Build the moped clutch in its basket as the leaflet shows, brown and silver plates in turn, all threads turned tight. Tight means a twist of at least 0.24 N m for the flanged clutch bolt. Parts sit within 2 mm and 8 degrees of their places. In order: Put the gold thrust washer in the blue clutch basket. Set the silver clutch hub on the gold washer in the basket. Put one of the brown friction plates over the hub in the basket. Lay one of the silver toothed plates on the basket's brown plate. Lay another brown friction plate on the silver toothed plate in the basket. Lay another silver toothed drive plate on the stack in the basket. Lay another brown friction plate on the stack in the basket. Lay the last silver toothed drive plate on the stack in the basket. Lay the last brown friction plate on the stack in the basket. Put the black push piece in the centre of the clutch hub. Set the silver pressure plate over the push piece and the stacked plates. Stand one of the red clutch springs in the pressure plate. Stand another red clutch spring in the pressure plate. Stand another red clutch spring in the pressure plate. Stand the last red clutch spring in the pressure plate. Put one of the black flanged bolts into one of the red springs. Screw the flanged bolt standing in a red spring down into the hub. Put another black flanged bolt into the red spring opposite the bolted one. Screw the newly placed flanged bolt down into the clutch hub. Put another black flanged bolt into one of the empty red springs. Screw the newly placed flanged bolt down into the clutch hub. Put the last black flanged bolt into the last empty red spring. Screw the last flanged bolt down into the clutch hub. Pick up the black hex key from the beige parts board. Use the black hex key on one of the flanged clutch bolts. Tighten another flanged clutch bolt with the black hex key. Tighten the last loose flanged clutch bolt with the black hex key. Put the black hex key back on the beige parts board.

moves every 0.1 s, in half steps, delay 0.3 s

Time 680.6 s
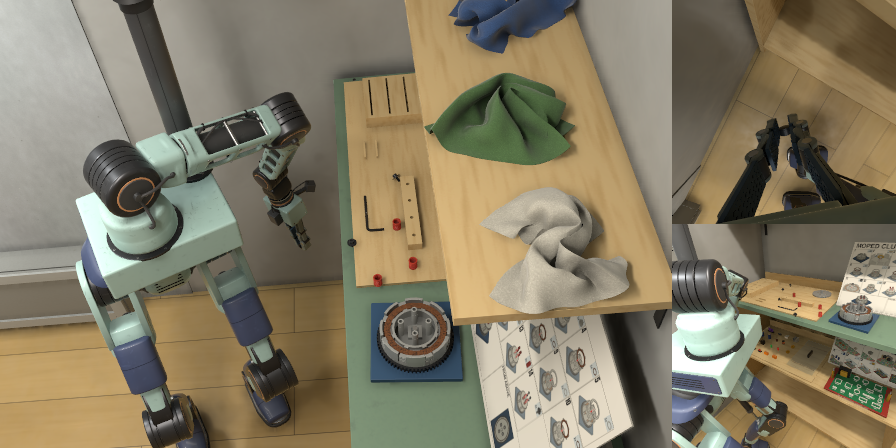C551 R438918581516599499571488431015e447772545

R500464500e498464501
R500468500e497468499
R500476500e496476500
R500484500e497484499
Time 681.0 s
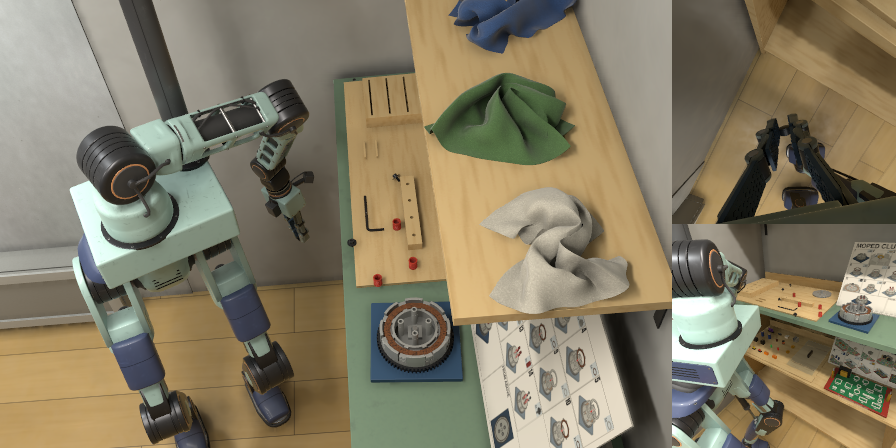C551 R438910581516599499571488431015e447764545

R500492500
hold
hold
hold
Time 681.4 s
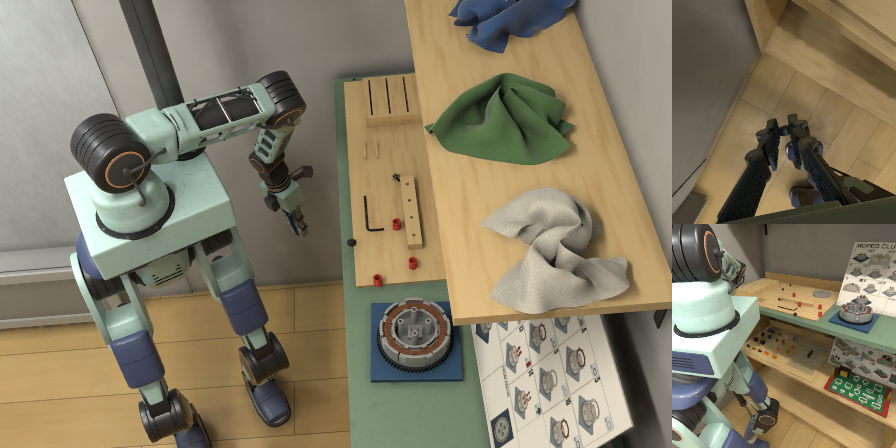C551 R438906581516599499571488431015e446760545

hold
R500468500497500499500
R499434498
R501402497496504500500
R502386496494508499500
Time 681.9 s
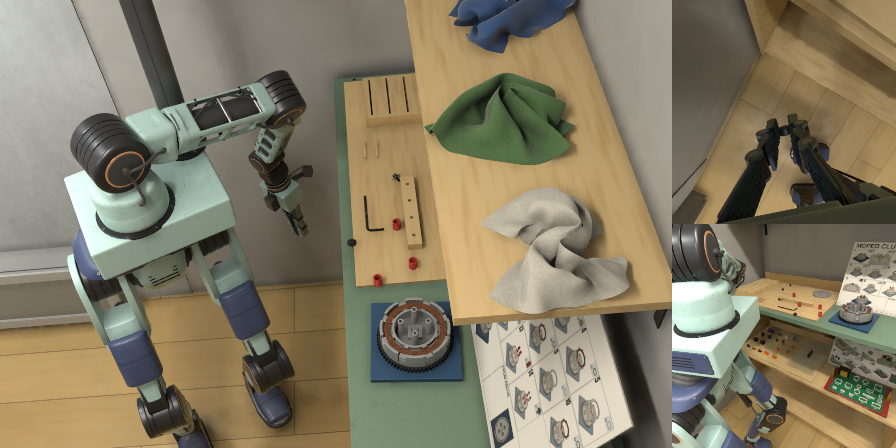C551 R438906581516599499571488431015e447758545

R506374494493510500500e525396487
R507372489493512500500
R512372485494514499500
R512374485494514499500
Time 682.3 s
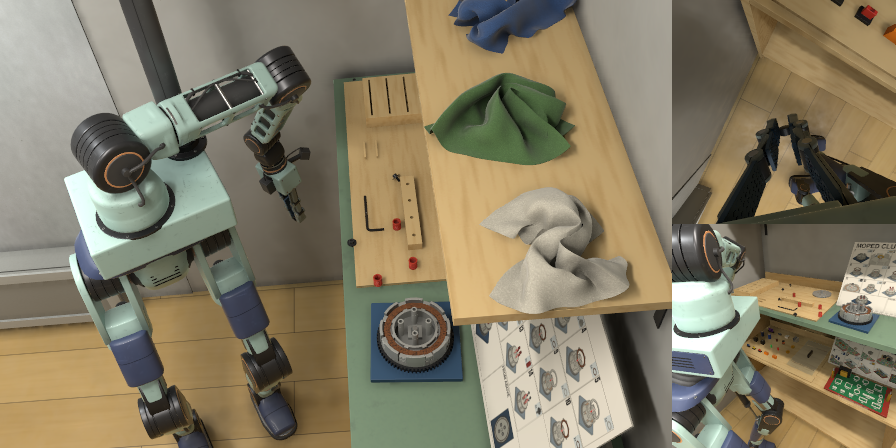C551 R438884581517599497569486429015e452737544

R514376482494516499500e507400462
R519374478494520499500e507402451
R522378472496524498500e502404447
R525378468496528498500e496404441
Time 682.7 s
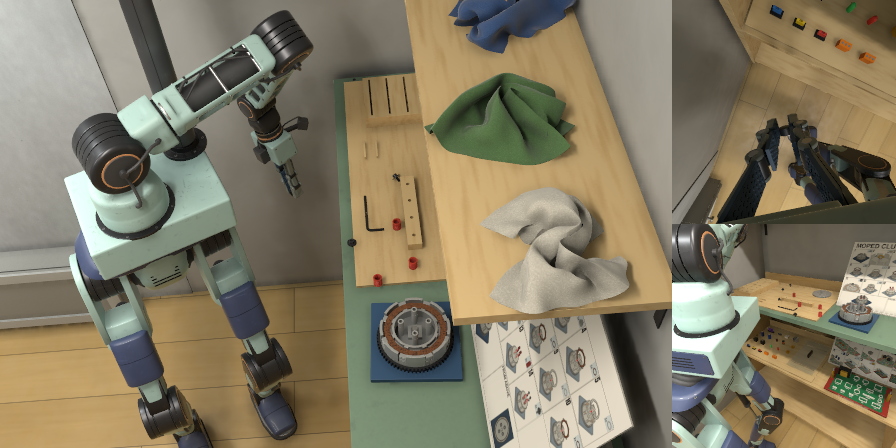C551 R440856578517598492561483423015e454714537

R529382463498532497500e490408435
R533386455500536496500
R536392449499538494500
R539398442499540494500
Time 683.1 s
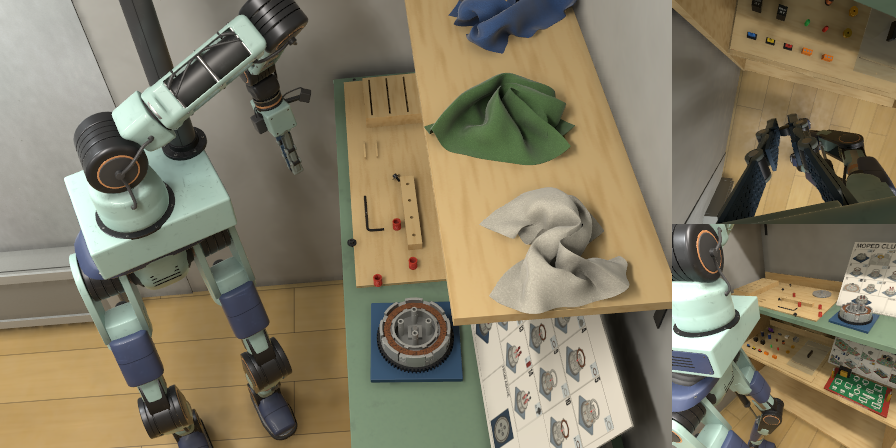C551 R445829572517598488545481413015e453693524

R542404436499544494500
R548412425497546492500
R550424419497544492500
R553432415497546492500
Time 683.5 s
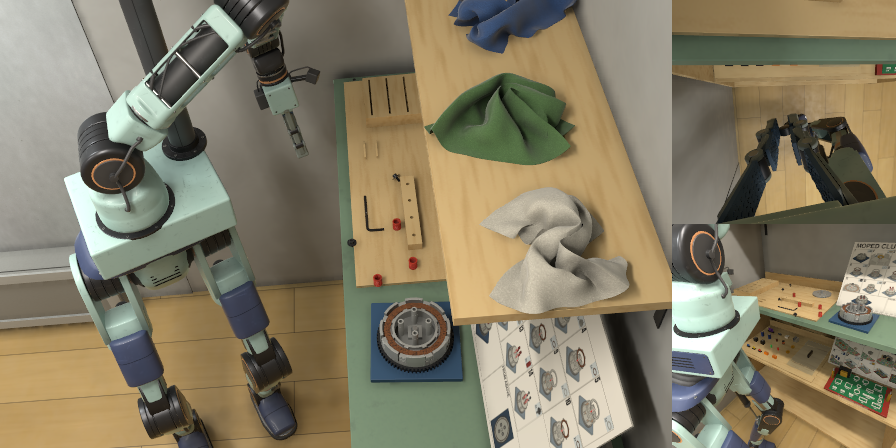C551 R453806560518597484518481404015e446674508

R553444408497548492500
R553452403496550490500
R552460399496550490500
R551468397496552490500
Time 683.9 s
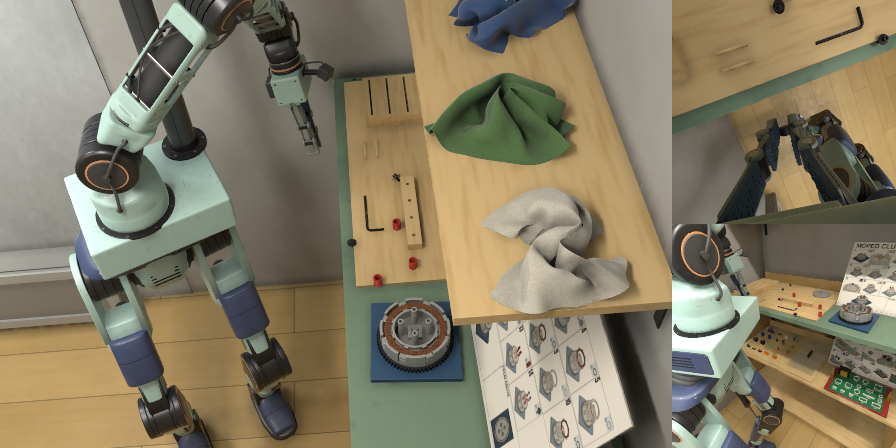C551 R463790542517596477484480403015e437662494

R549474394496552490500
R543480392495550489500
R539484388495550489500
R535488386495550489500
